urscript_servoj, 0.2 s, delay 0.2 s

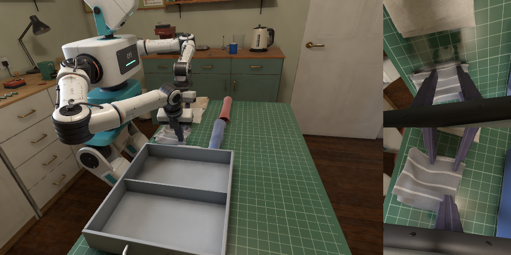R joints 71 60 -80 118 -88 71 -37, 392 -163 19, -1 38 -92, 100 1 0, 0. L joints 94 11 -103 101 94 -64 -10, 372 -72 23, -4 -24 -97, 99 -15 0, 45. Torso joints 294. Base. Camera 589 -904 508, -17 85 -50, 98 17 -5
servoj([1.2447, 1.0545, -1.3928, 2.0531, -1.5289, 1.2308, -0.6396]) # right
rq_move(255) # right
servoj([1.6438, 0.1970, -1.7900, 1.7646, 1.6461, -1.1138, -0.1759]) # left
rq_move(165) # left
set_torso([0.294])
set_base([0.000, 0.000, 0.0000])

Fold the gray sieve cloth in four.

servoj([1.2433, 1.0548, -1.3940, 2.0531, -1.5328, 1.2283, -0.6384]) # right
rq_move(248) # right
servoj([1.6329, 0.1956, -1.7984, 1.7617, 1.6349, -1.1077, -0.1758]) # left
rq_move(166) # left
